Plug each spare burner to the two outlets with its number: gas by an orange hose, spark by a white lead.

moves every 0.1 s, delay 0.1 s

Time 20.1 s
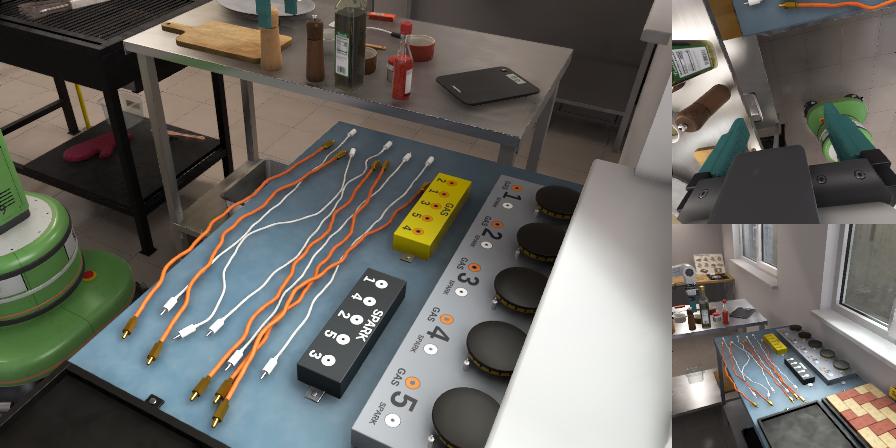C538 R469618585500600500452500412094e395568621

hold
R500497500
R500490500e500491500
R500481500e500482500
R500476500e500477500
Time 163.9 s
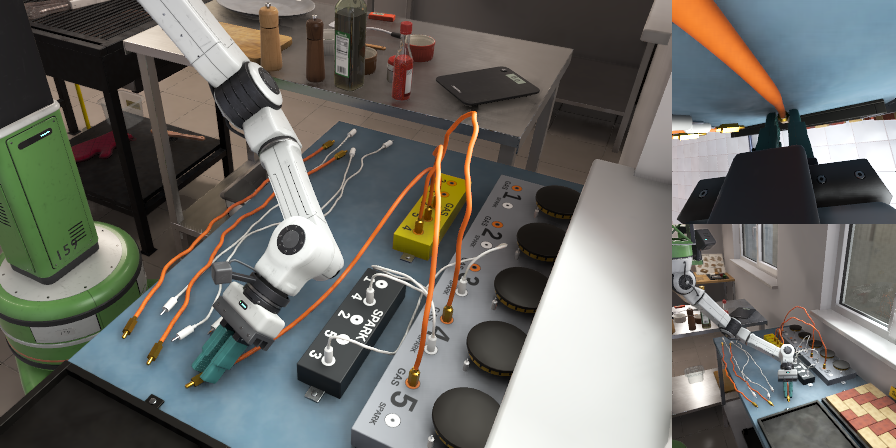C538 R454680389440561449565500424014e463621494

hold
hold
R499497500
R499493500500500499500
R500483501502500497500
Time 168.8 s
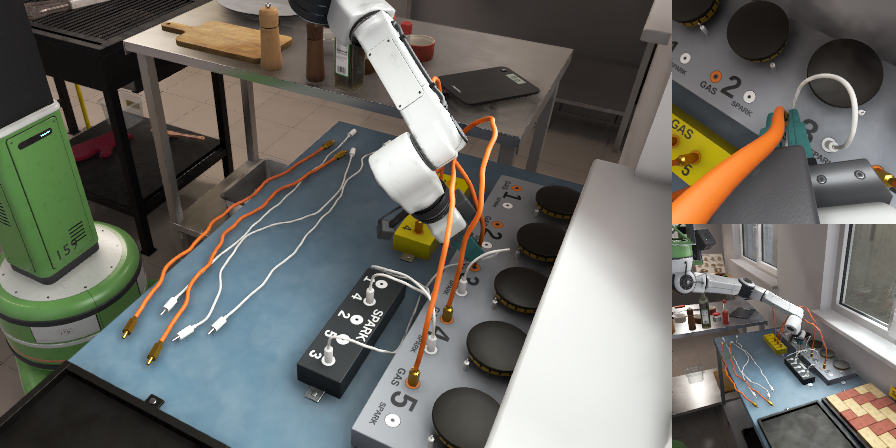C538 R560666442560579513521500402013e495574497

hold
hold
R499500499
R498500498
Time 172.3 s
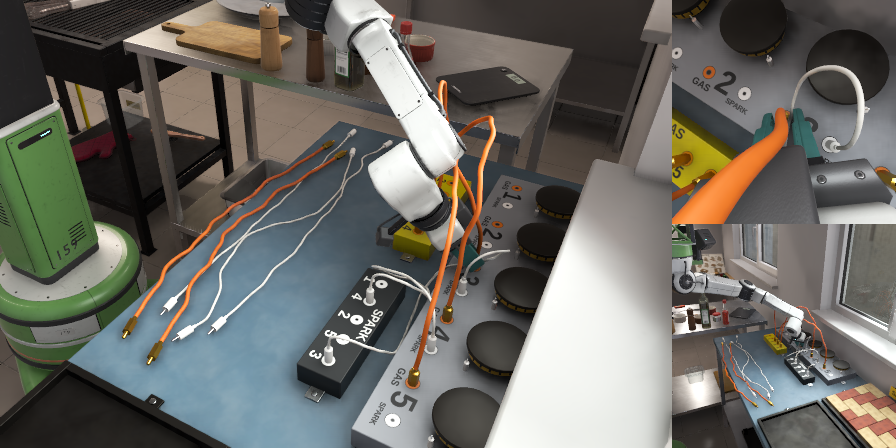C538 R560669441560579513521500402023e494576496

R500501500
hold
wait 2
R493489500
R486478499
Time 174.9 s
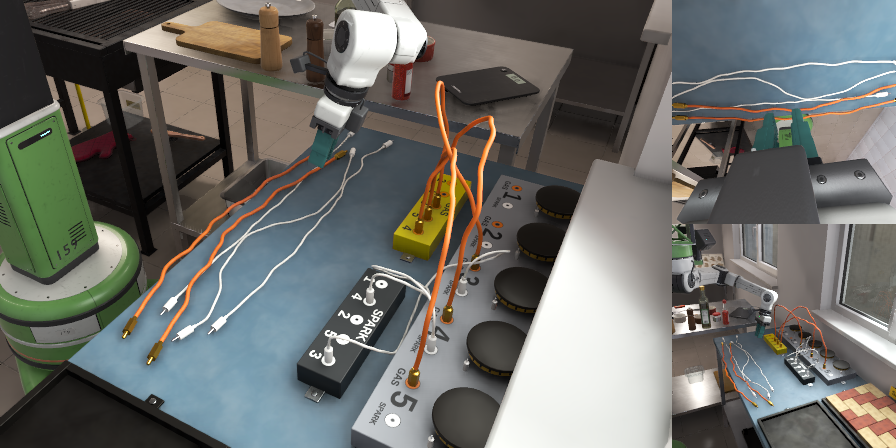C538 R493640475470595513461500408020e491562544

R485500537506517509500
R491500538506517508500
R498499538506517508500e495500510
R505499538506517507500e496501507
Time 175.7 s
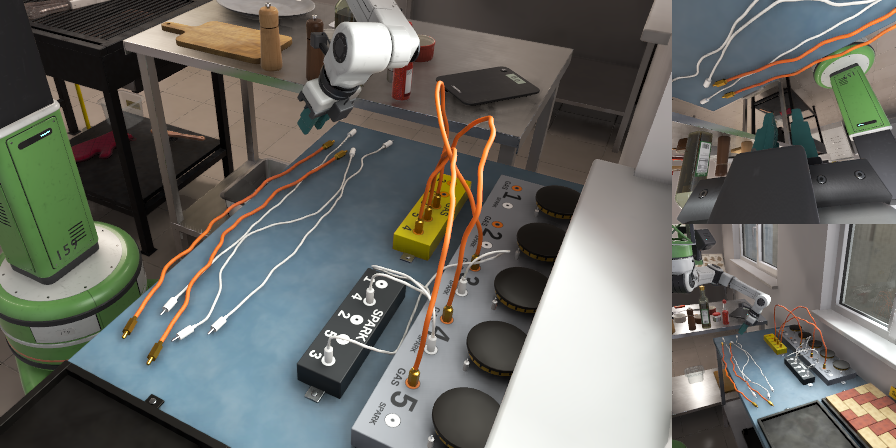C538 R490640505464581546421500438020e487561551

R521502528506519503500e500502499
R521503527506519503500e500500500
R520505526506519502500e499501502
R520506525505519501500e498502503
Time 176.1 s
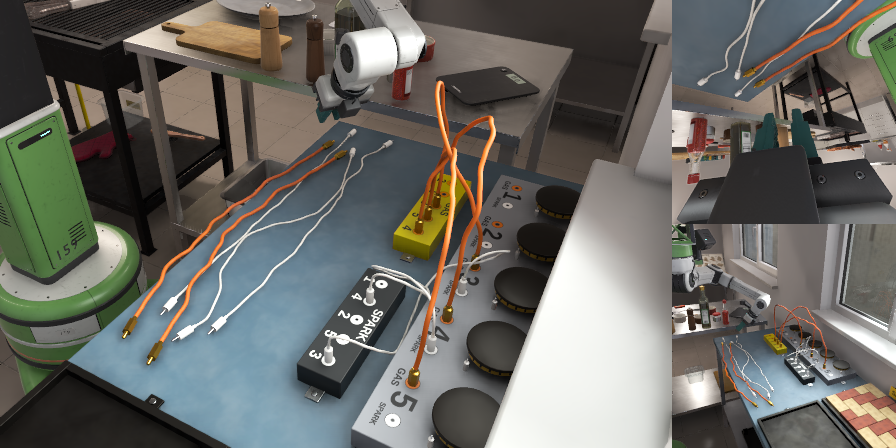C538 R498641518474575560408500461020e487561552

R519509525505520501500e498499504
R518511524505520500500e497500505
R517513522504520500500e497500505
R516514520504519500500e497501505
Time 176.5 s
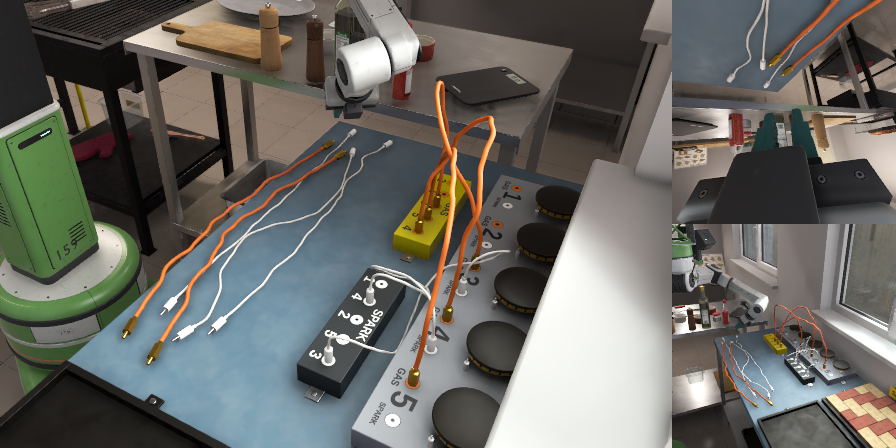C538 R506645528492570571401500488020e486562553

R516516519504519499500e496502507
R515518518503520499500
R514519517503520499500
R513520516503520499500
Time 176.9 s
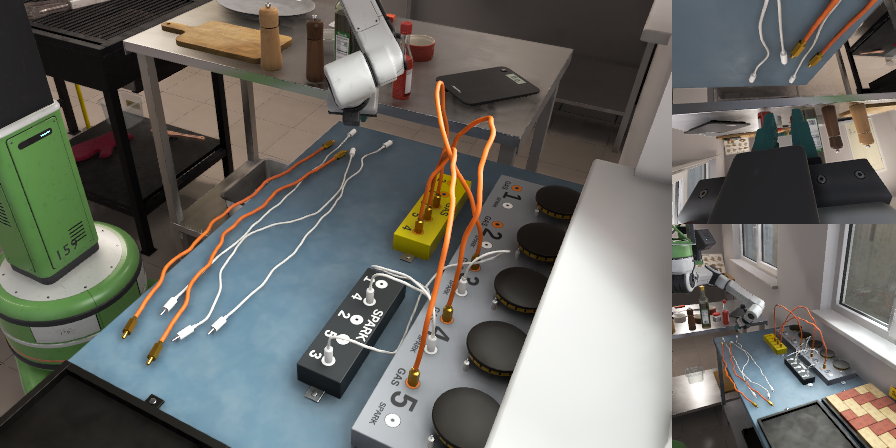C538 R513652536512566574401500516020e485563556

R511521514502520499500
R510522513501520499500
R509522512501519499500e491510510
R509523510502519499500e484518517
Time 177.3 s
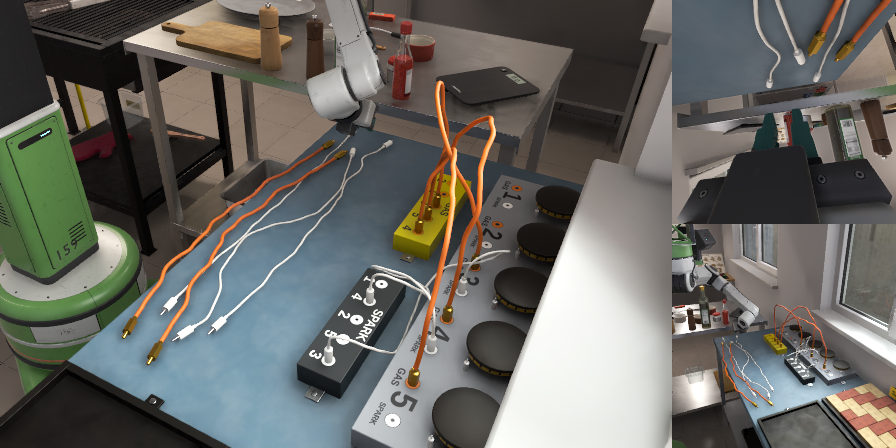C538 R518659542531564570409500541020e483563557

R507521509501516499500e481521519
R506518507500513499500e483517516
R503510504500507499500e490510509
R501503501e496504503
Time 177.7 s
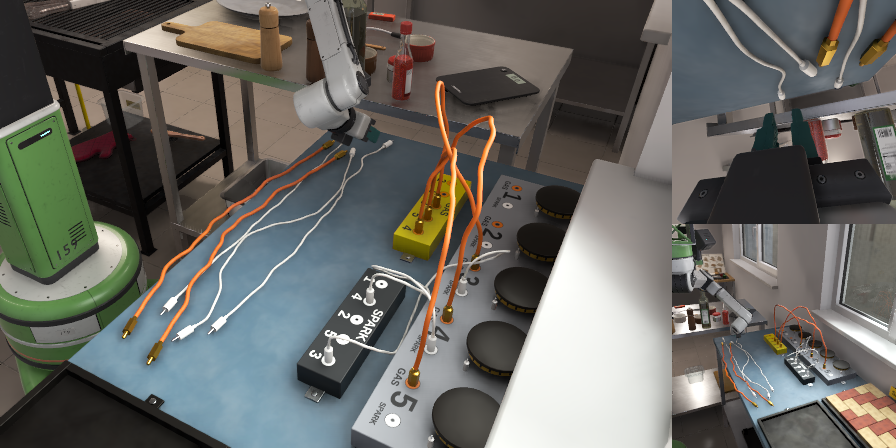C538 R521669546548562562421500562020e477570564

hold
R500500500
hold
R506504506e495505504
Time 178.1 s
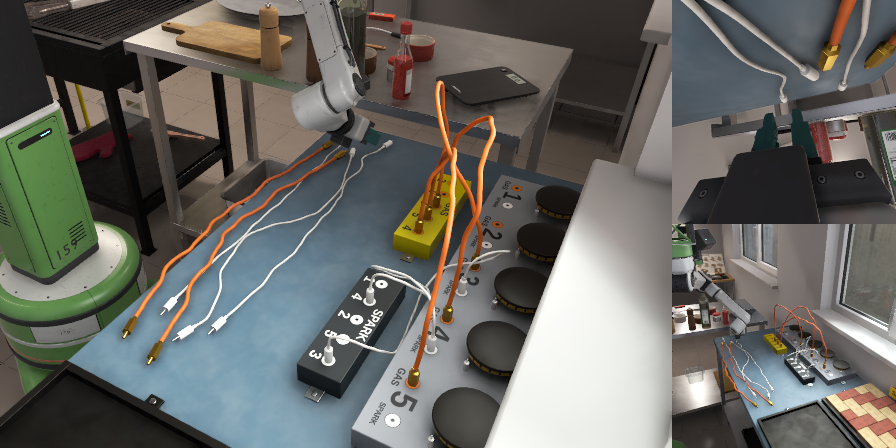C538 R522670547551562560424501565020e476571565

R516510518500499500500e488512509
R522515526e489513507
R521516526e492512504
R516515518e491514503
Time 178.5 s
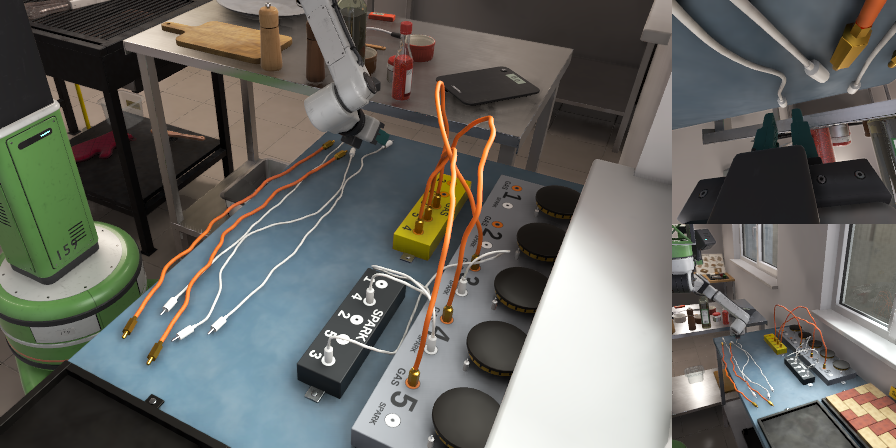C538 R527674553551562560423500564020e473575567

R510512512500500500500e490515503
R505509506e493512501
R502507502e496508500
R501504500
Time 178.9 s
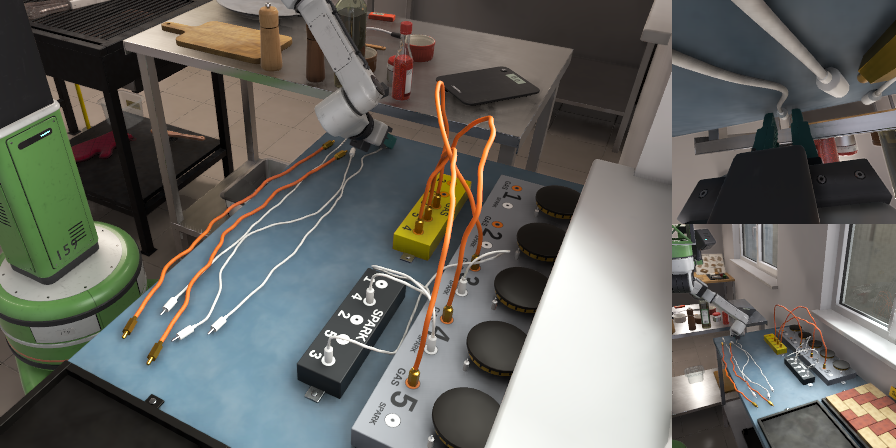C538 R532680559550562561423500564020e469581568

hold
hold
R500502501500500500480
hold
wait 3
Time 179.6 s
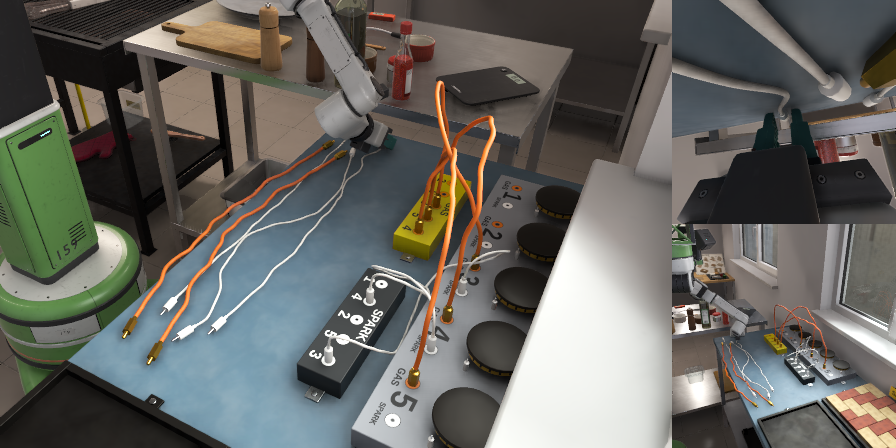C538 R532680559551561561423500564020e469582567

R500502500
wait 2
R500499500
R500495500499500501500
R500484499498499501500
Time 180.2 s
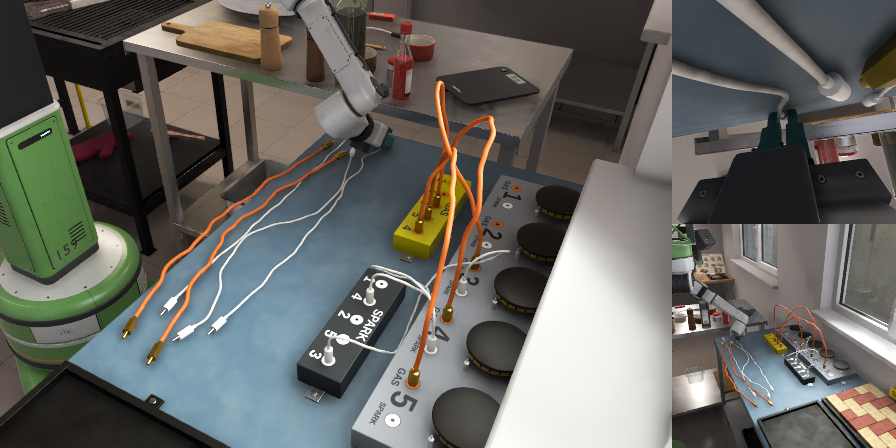C538 R532680559551561561423500564010e469581568

R499473497496498501500
R498464490492496501500
R498458482489494502500
R496458471487493502500
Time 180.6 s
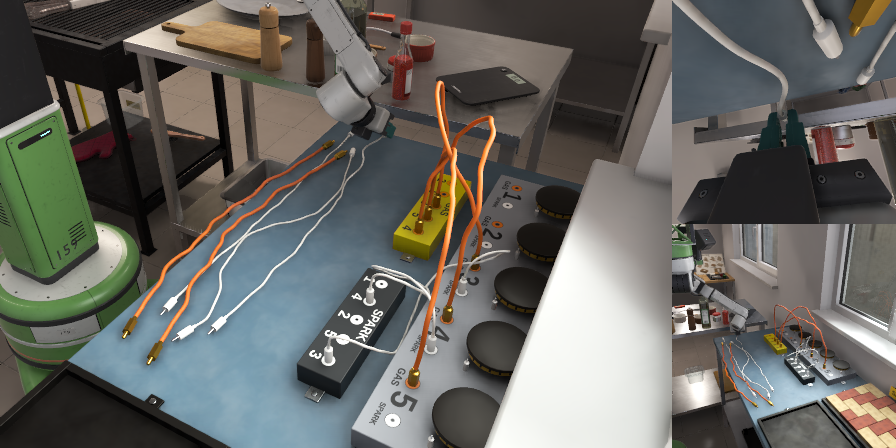C538 R532671557548566558421503562010e468574572

R495463461485492502500
R493471453485492503500
R493478448485492503500
R492485444485492502500
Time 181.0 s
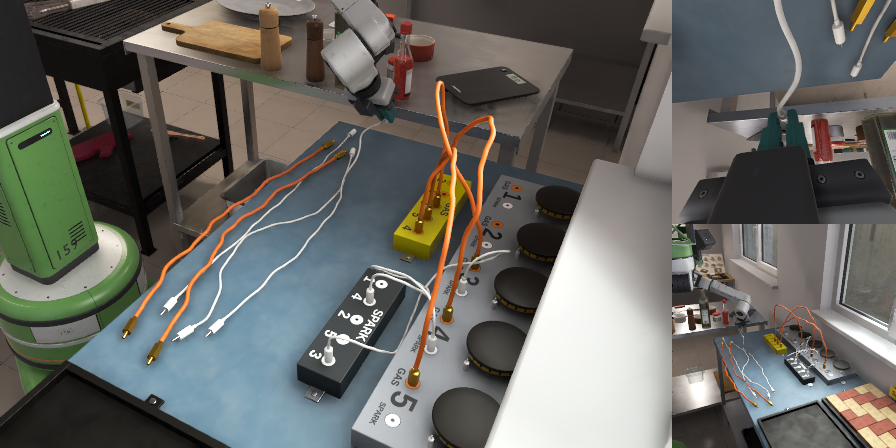C538 R530655542540578548415512551010e468567574

R492490443485492502500e512510485
R492494442485492503500
R492497442485492503500
R492499442484492502500
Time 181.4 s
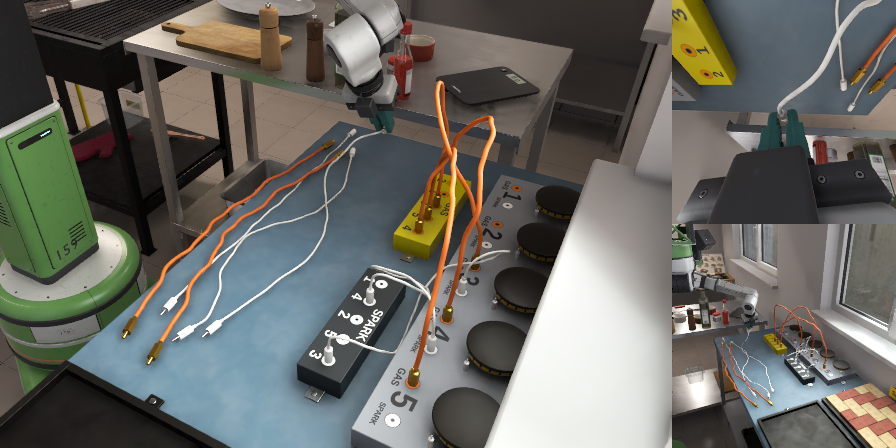C538 R527650518532588534409518538010e473571568

R492500442484492502500
R491500441484492503500
R491500441485492503500
R491500441485492502500e508519475
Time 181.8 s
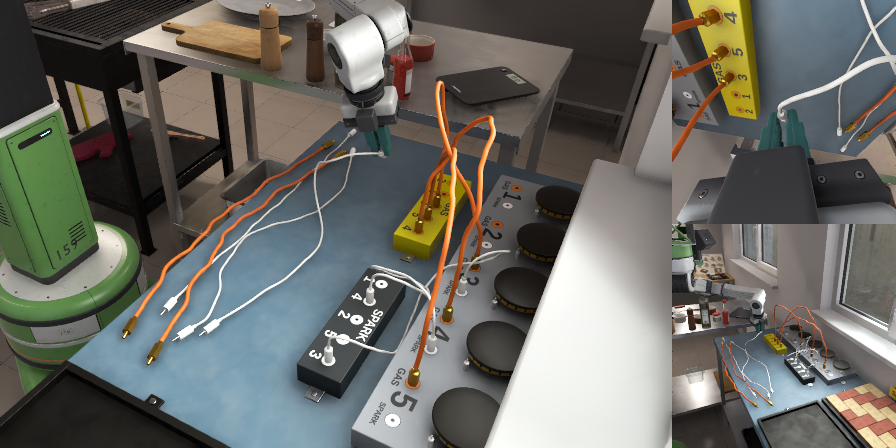C538 R523650494526595517405522522010e477580559

R492500441484492502500e506518475
R492500441484492502500
R492500441484492502500
R491500441484492502500
